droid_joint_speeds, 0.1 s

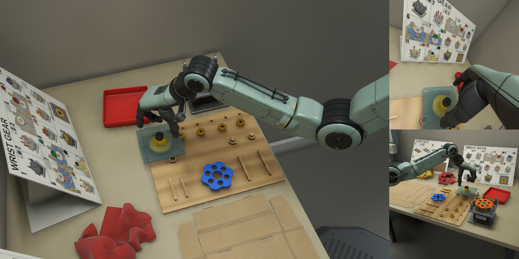R joints -14 27 81 -4 -71 6, 738 171 929, 0 0 -100, 99 14 0, 63, tips 19 4 151, 26 113 152, 6 59 122, -13 48 79. Torso joints 720. Base. Camera 263 716 1786, 34 -53 -77, -85 -52 -2

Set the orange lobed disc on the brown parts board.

[0.00, 0.00, 0.00, 0.00, 0.00, 0.00, 0.30, 0.005, -0.009, 0.002, -0.013, 0.005, -0.002, 0.002, -0.003, -0.012, 0.000, 0.000, 0.000, 0.000, 0.000, 0.000, 0.00]
